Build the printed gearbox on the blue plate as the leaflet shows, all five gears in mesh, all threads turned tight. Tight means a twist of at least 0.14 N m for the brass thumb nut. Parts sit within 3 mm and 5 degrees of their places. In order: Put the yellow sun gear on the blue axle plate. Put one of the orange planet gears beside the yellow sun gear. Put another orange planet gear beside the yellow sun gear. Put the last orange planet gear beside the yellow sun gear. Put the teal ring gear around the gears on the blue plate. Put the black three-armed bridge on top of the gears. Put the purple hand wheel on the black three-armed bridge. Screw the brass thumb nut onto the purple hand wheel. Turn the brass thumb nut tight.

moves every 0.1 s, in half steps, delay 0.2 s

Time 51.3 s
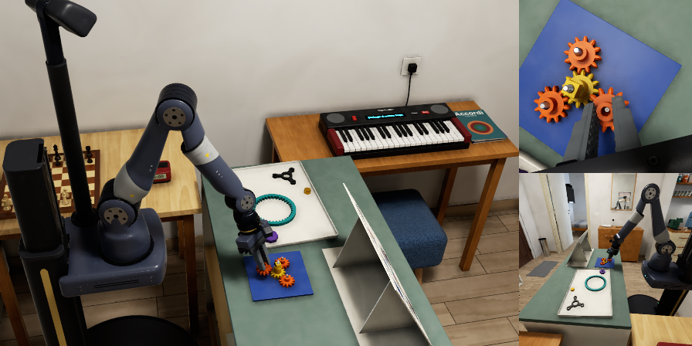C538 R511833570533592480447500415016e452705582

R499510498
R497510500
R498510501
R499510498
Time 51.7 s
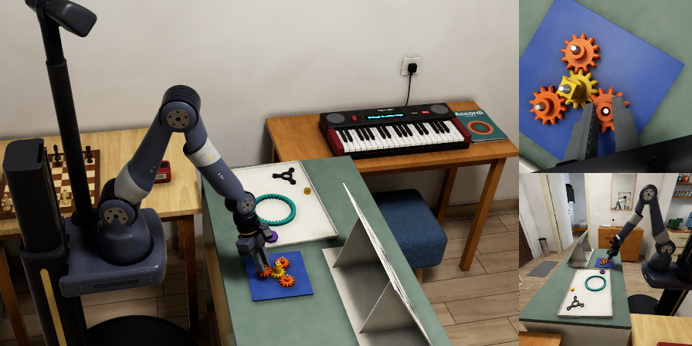C538 R512835570533592479447500415016e454706582

R499510498
R499510498
R497510500
R499510498
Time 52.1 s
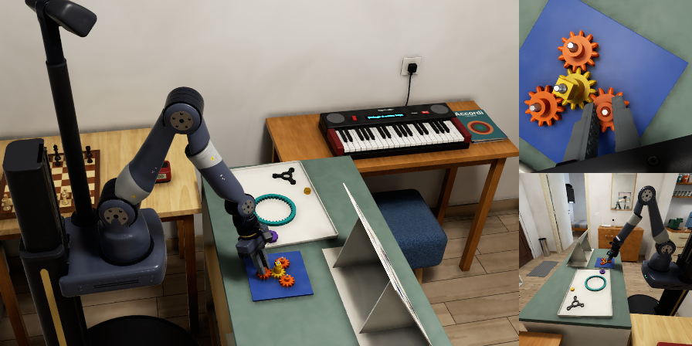C538 R512837570533592479447500415016e456707582

R499506498
R499500498
hold
hold
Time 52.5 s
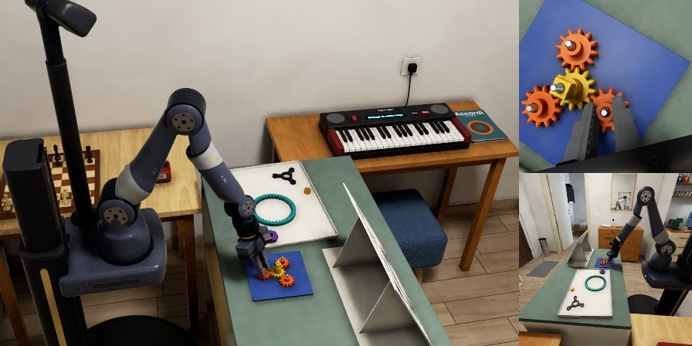C538 R511839570533592480447500415016e457708582

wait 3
R500500500500500500510
R500500500500500500506
hold
R499498498
